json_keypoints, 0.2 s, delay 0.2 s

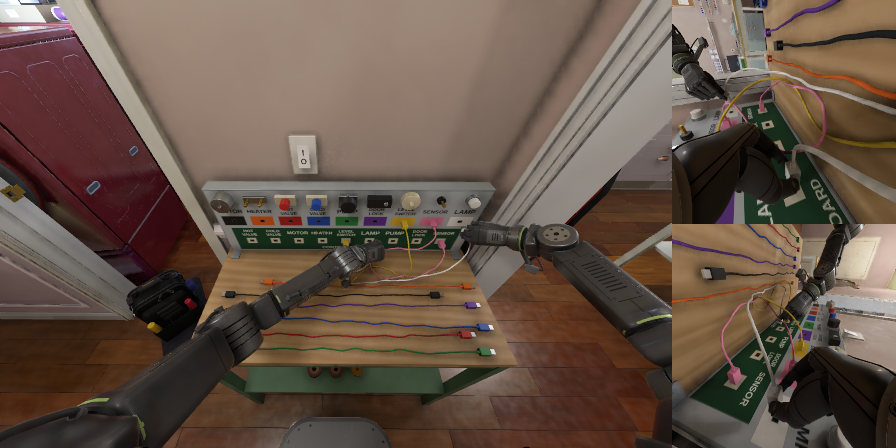R 593 -401 960, 80 0 -60, 1 100 1, 6, tips 13 26 104, 13 52 105, 6 38 53, -9 36 47, -18 35 43. L 608 -120 862, 80 0 -60, 0 100 0, 6, tips 12 -25 104, 13 -51 105, 5 -38 53, -8 -36 47, -18 -35 43. Base. Head 0 45. Camera 135 -3 1462, 71 0 -71, 0 -100 0
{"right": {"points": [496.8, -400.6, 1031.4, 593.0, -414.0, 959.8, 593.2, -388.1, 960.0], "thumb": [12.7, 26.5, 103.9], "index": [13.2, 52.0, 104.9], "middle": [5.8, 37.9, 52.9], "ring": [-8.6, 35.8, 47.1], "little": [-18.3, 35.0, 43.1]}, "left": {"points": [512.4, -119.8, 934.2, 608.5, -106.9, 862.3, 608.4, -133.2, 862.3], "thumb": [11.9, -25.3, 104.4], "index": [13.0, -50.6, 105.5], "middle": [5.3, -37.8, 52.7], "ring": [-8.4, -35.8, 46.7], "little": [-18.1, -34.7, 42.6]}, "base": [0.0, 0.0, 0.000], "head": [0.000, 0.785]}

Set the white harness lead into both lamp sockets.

{"right": {"points": [496.9, -399.7, 1032.3, 593.2, -410.2, 960.8, 593.4, -390.2, 960.9], "thumb": [13.7, 38.3, 100.2], "index": [14.9, 40.9, 101.0], "middle": [5.8, 37.9, 52.8], "ring": [-8.9, 35.1, 47.4], "little": [-17.8, 34.3, 43.9]}, "left": {"points": [512.6, -117.8, 934.5, 608.7, -108.0, 862.5, 608.6, -128.0, 862.5], "thumb": [13.5, -38.9, 100.5], "index": [15.0, -36.7, 100.5], "middle": [5.3, -37.8, 52.6], "ring": [-8.5, -36.0, 46.4], "little": [-17.8, -34.7, 42.6]}, "head": [0.002, 0.787]}
